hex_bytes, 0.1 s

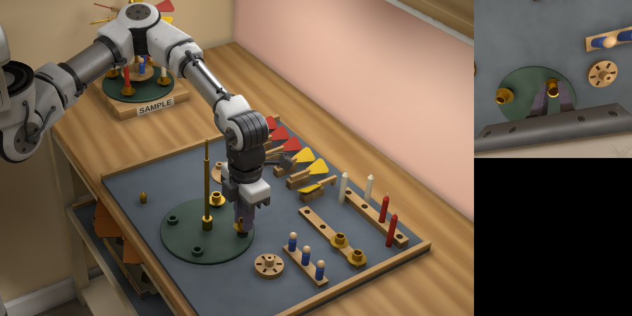R 33 916 999, 0 100 -1, 53 -1 -85, 19. Base. Camera 973, 1 60 80, 100 -2 0

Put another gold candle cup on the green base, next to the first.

80080181E800800800FF8800800800
